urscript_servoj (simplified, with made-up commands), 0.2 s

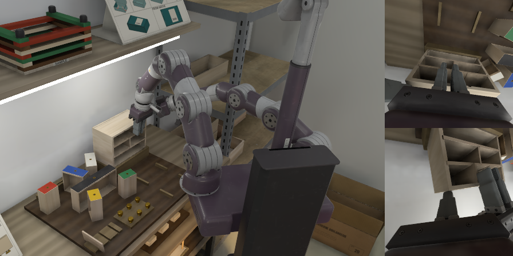R joints -33 67 8 45 -94 -37 74, 585 311 235, 24 87 -43, -96 27 0, 0. L joints 17 29 17 89 -7 36 32, 499 343 199, 12 12 -99, -68 73 0, 14. Torso joints 761. Base. Camera -866 490 1042, 83 -23 -51, -22 -97 8
right: servoj([-0.5765, 1.1657, 0.1363, 0.7840, -1.6404, -0.6397, 1.2908])
right: rq_move(255)
left: servoj([0.3014, 0.5075, 0.3017, 1.5519, -0.1278, 0.6325, 0.5503])
left: rq_move(217)
set_torso([0.761])
set_base([0.000, 0.000, 0.0000])

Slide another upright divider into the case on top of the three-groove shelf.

right: servoj([-0.5780, 1.1815, 0.1274, 0.7800, -1.6635, -0.6363, 1.3120])
right: rq_move(254)
left: servoj([0.3114, 0.5384, 0.2877, 1.5110, -0.1268, 0.6482, 0.5396])
set_base([0.000, 0.000, 0.0006])
